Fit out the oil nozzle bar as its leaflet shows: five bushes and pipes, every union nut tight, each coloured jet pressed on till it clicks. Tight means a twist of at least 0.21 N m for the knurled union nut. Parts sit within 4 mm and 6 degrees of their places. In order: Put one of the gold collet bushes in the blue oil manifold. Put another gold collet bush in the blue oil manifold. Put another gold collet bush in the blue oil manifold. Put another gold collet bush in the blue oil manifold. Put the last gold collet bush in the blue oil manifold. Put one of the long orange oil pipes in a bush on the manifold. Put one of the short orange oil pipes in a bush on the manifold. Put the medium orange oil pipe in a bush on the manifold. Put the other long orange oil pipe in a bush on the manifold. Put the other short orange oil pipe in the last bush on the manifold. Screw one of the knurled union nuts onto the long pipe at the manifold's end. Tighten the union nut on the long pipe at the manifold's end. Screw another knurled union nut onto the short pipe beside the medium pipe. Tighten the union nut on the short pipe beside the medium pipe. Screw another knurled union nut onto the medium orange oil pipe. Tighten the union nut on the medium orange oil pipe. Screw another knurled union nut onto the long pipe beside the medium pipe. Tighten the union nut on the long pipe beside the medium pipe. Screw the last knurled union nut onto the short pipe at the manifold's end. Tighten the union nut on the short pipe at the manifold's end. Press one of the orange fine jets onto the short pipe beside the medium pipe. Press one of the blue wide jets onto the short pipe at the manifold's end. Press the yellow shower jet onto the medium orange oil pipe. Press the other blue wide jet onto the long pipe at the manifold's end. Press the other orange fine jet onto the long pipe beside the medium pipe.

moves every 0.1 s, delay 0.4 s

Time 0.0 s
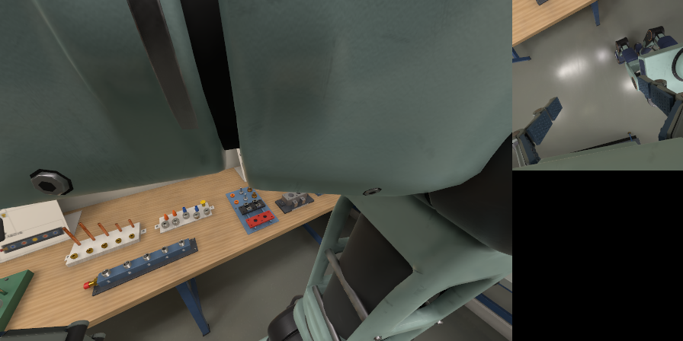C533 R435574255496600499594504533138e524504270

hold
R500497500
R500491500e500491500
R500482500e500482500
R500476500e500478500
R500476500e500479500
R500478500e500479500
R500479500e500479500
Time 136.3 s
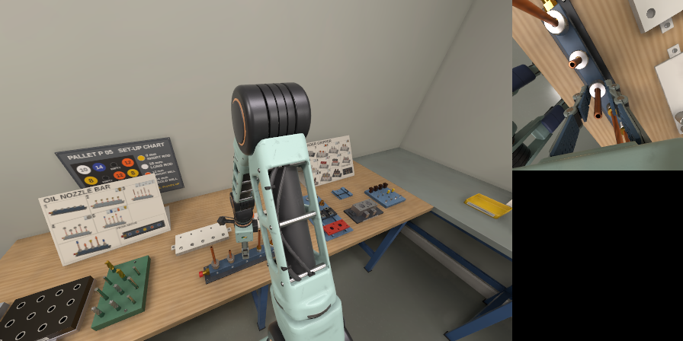C533 R488664352500600500500500600031e503517312

R500501500499560500500
R500501500500560500500
R500501500500561500500
R500501500500561500500
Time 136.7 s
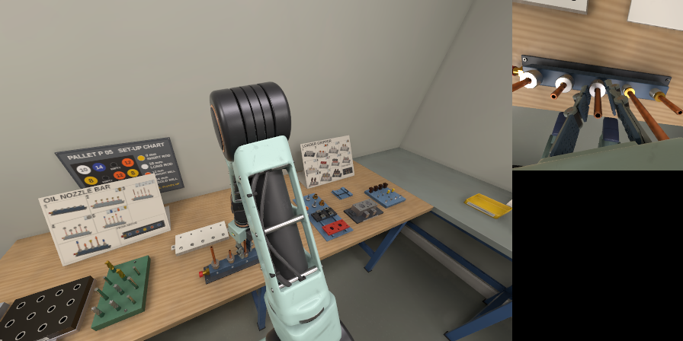C533 R488664352500600501578500562031e496518309

R500501500500560500500
R500501500500560500500
R500501500500561500500
R500501500500560500500
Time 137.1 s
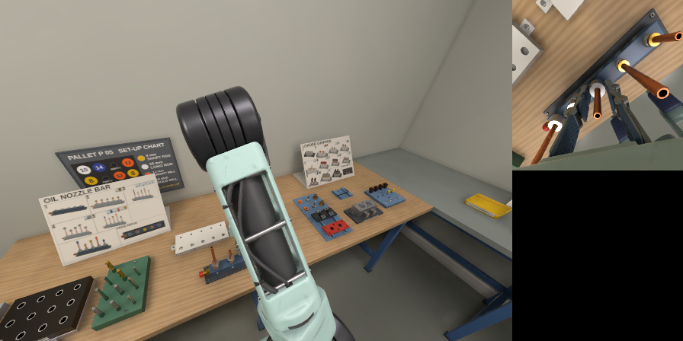C533 R488665352500600500598500478031e488519306

R500501500500560500500e476511491
R501501500500560500500
R501501500500560500500
R501501500500561500500
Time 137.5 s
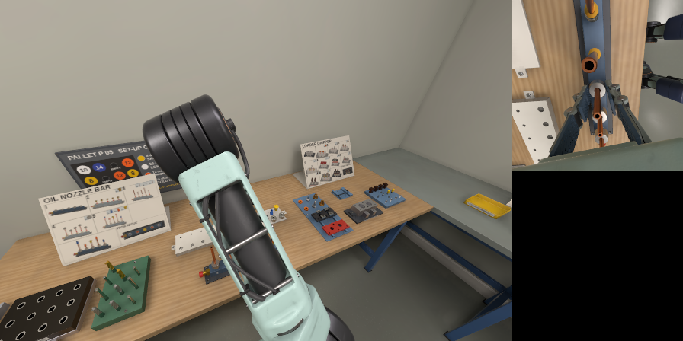C533 R488665352500600500545500410031e479522303

R501501500500561500500
R501500500500560500500e474517490
R501500500500561500500
R501500499499557500500
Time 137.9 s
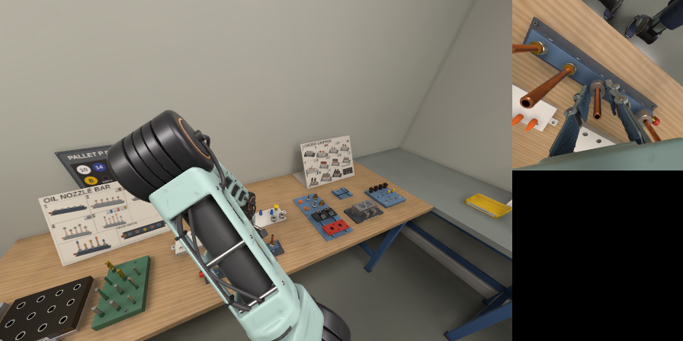C533 R488665352500600500459500409031e470526300

R501500499499536500500
hold
R500500499500503500500
hold
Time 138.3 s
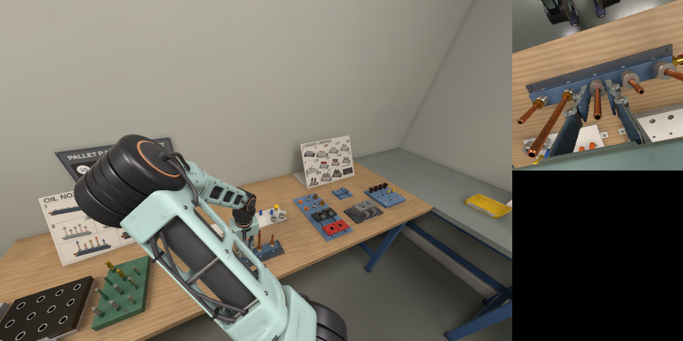C533 R488665352500600500401500484031e459534295

hold
R501500499500500500511
hold
hold
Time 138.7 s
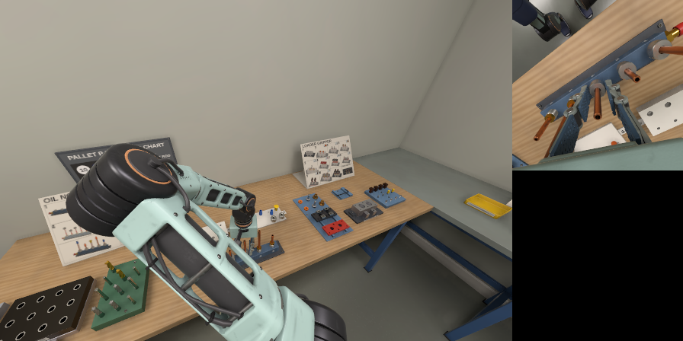C533 R488665352500600500400500496031e457535295

R499500501
R499500501500496500500
R499500500500476500500
R500500500500455500500
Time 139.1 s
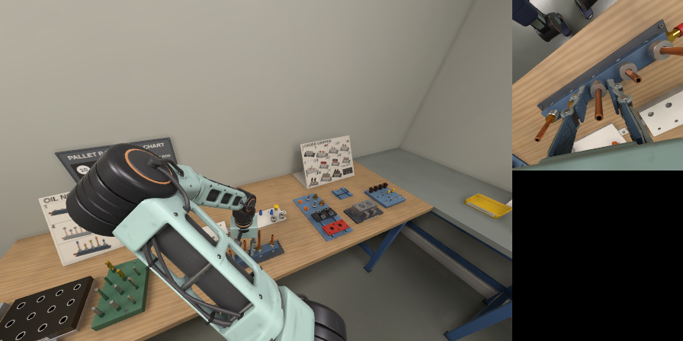C533 R488665351500600500400500496042e457535295

R500500500500445500500
R500499500500444500500
R500499500500444499500e518488506
R500500500500443500500
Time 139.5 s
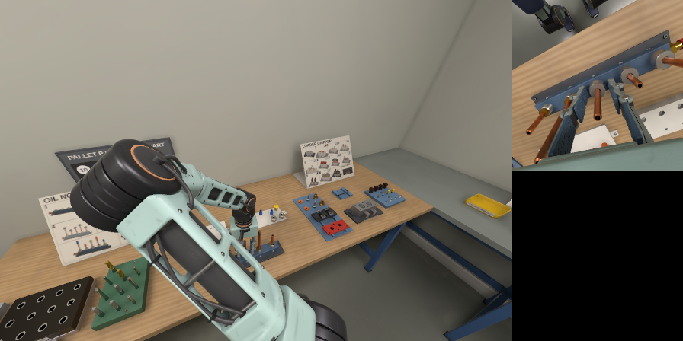C533 R488665352500600500404500472042e459534295

R500500500500443500500
R500500500500443500500
R500500500500444500500e518492506
R500500500500444500500
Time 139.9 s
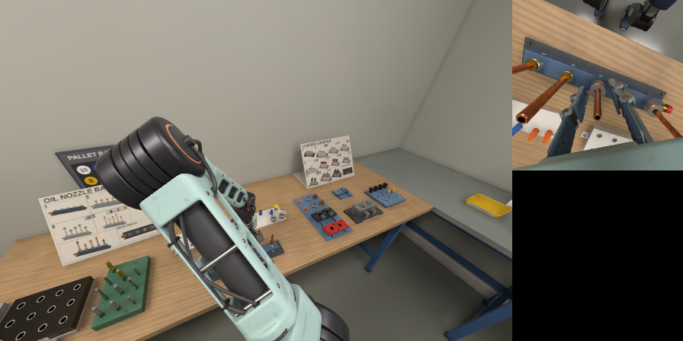C533 R488665352500600500457500410042e467528299

R500500500500444500500
R500500500500444500500
R500499500500444500500
R500500500500443500500
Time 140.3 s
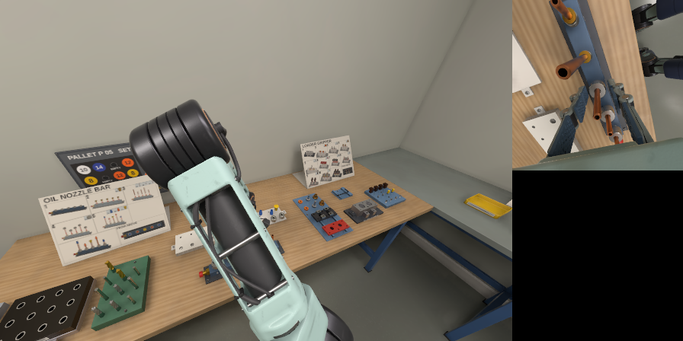C533 R488665352500600500539500408042e476523302

R500500500500444500500
R500500500500445500500
R500499500500444500500
R500500500500444500500
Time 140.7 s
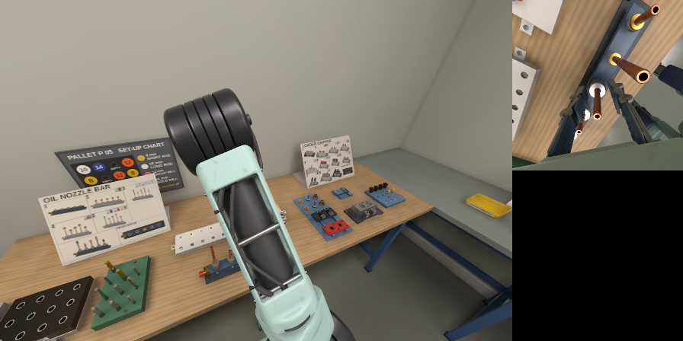C533 R488664352500600500595500469042e485520305

R500500500500444500500
R500500500500445500500e512499506
R500500500500444500500
R500500500500444500500
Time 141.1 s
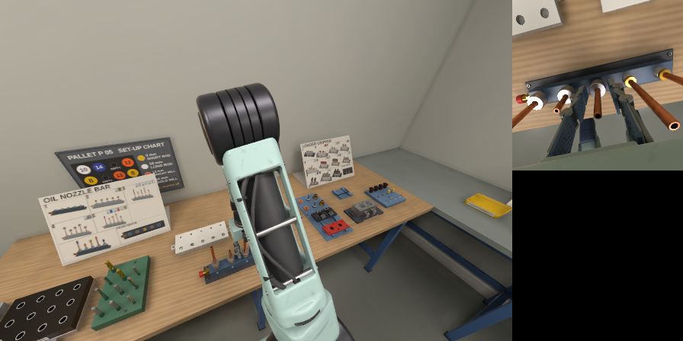C533 R487664352500600501586500551042e493518308

R500500500500443500500
R500500500500444500500
R500500500500443500500
R500500500500444500500
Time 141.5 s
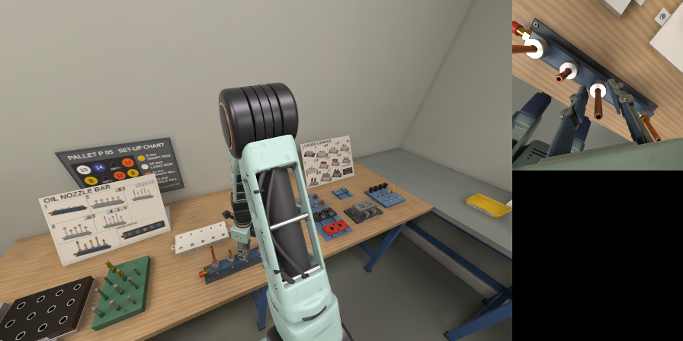C533 R487665352499600500520500598042e499518310

R500500500500445500500
R500500500500444500500
R500500500500445500500
R500500500500444500500
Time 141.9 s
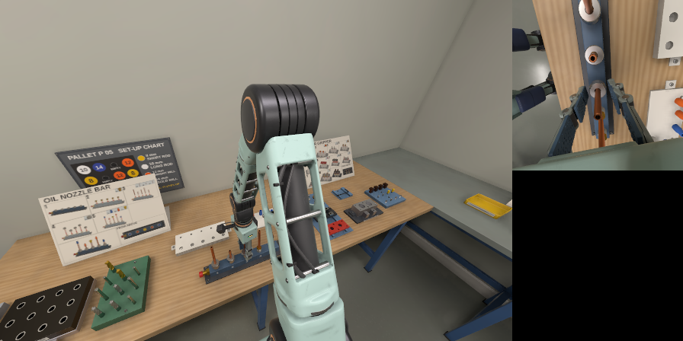C533 R487665352499600500440500580042e506518313

R500500499500444500500e514503505
R500501500500448500500e519504506
R500500500500467500500
hold
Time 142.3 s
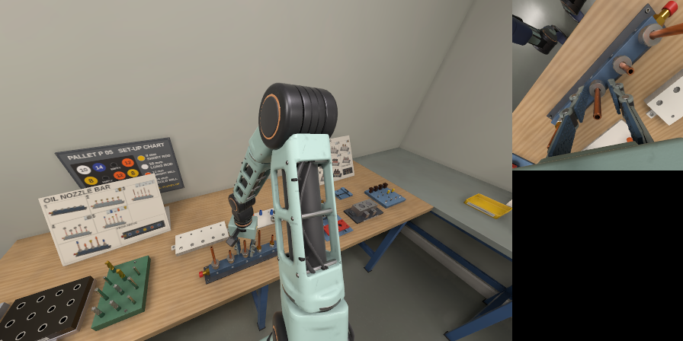C533 R487665352500600500400500508042e514519316

R500500500500499501500
hold
hold
R500500499500500500460
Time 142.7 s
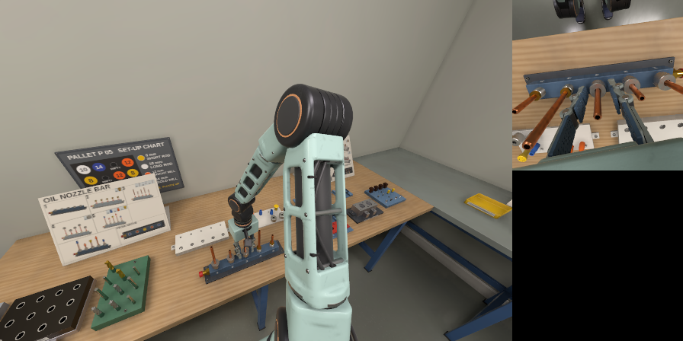C533 R487664352500600500414500449042e520520318

R500500499500500500460
R500500500500500500461
hold
hold
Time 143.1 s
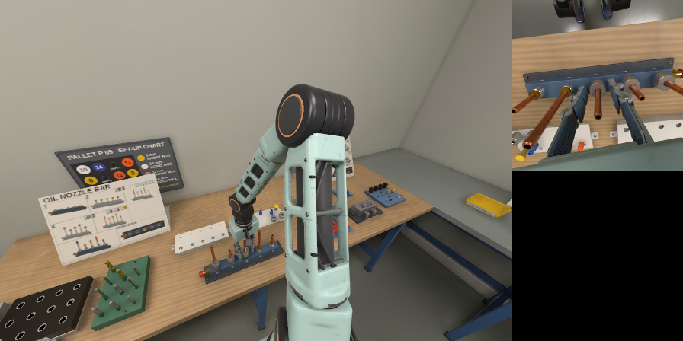C533 R487664352499600500414499449042e521520318

hold
R500500500500505500500
R500500500500525500500
R500500500500547500500
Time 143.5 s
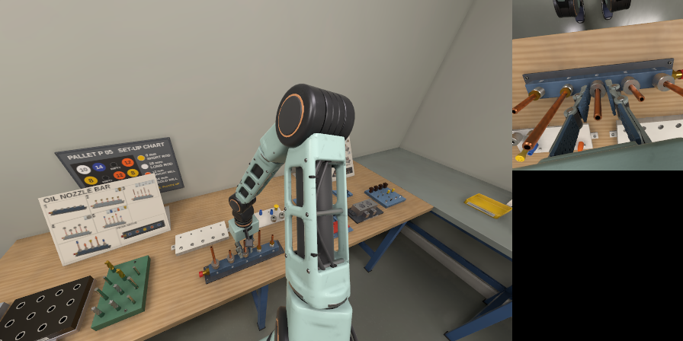C533 R487664351499600500414499449031e521520318

R500500500500558500500
R500500500500559500500
R500500500500559500500
R500500500500559500500
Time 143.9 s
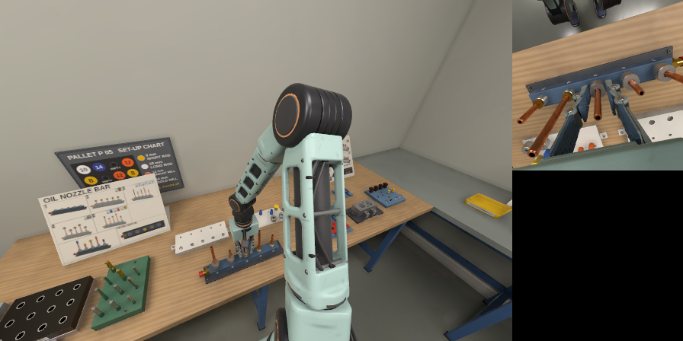C533 R487664351499600500404499472031e520519318

R500500500500560500500
R501500500500559500500
R501500500500559500500
R501500500500560500500
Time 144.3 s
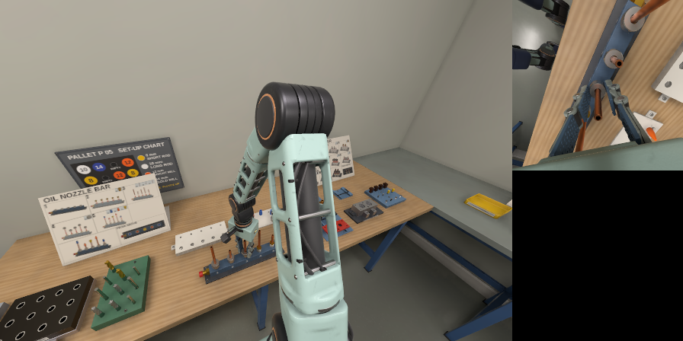C533 R487664351499600500418499557031e512518315

R501500500500560500500
R501500500500558500500e481500494
R501500499500559500500
R501500499500560500500
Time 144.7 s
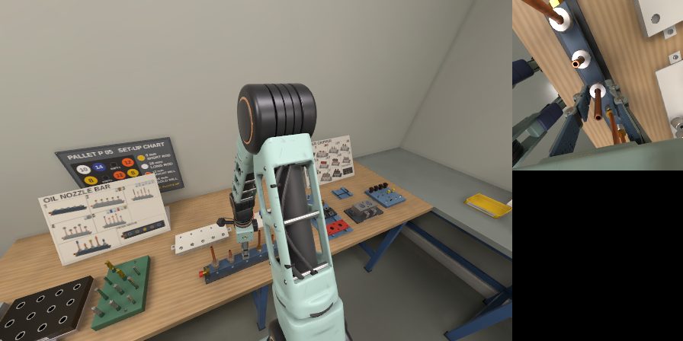C533 R487664352500600500493500600031e505518312

R501500499499559500500
R501500499499559500500
R500500499499559500500
R500501499500559500500
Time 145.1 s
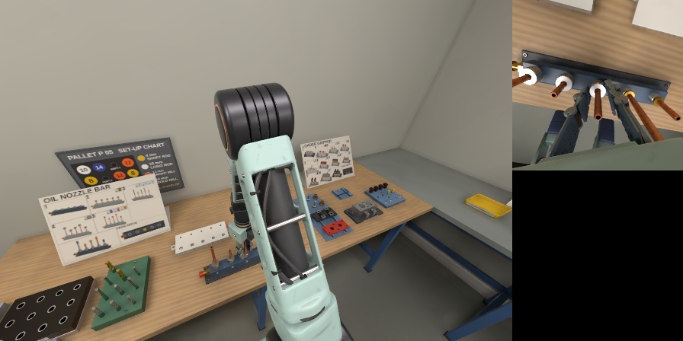C533 R487665352499600501573500568031e498518310

R500501499500560500500e479505492
R500501499500560500500
R500501499500559500500
R500501499500559500500
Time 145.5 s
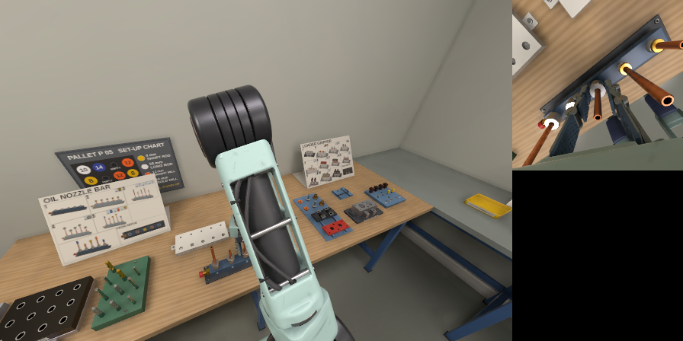C533 R488665352500600500599500486031e490519307

R500501499500559500500
R500501499500560500500e476510491
R499501499500559500500
R499501500500559500500
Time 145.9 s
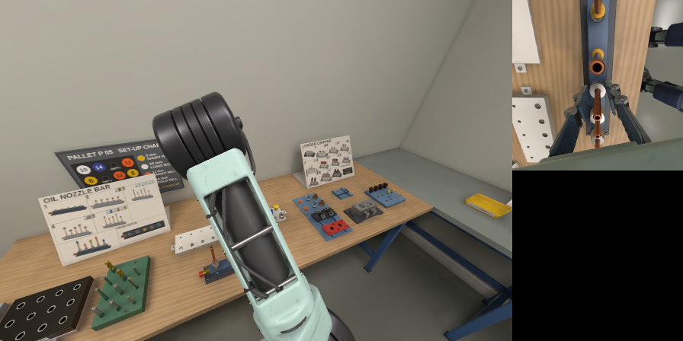C533 R488665352500600500551500414031e482521304

R499501500500559500500
R500501500500560500500
R500501500500559500500
R500501500500554500500e478517492
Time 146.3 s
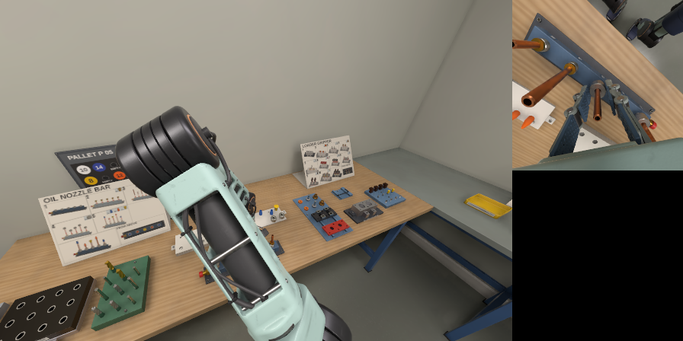C533 R488665352500600500465500406031e472525301

R500501500500534500500
R500501500499513500500
hold
hold
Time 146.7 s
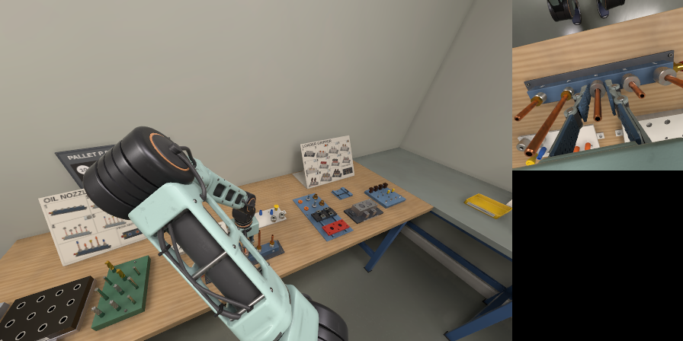C533 R488665351500600500405500468031e463530297

R500501500500499500511
hold
hold
hold
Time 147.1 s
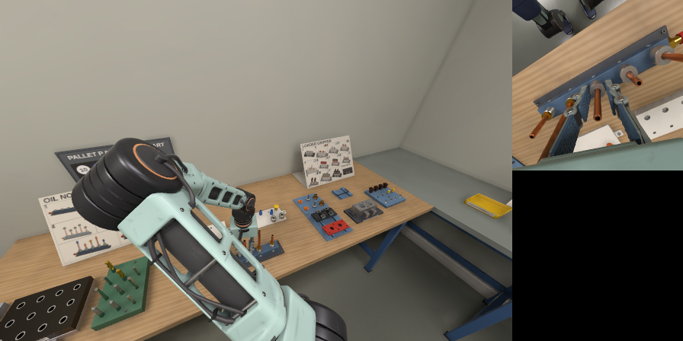C533 R488665351500600500401500488031e459534296

R500499500500496500500
R500499500500475500500
R500500500500453500500
R501500500500442500500
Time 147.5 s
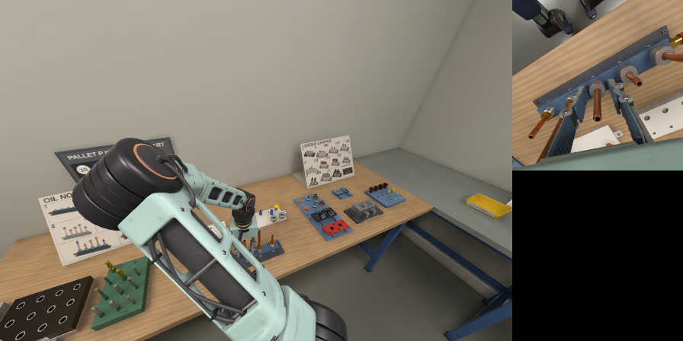C533 R488665351500600500401500488042e459534296

R501500500500440500500
R500500500500440500500
R500500500500441500500
R500499501500440500500e520490507
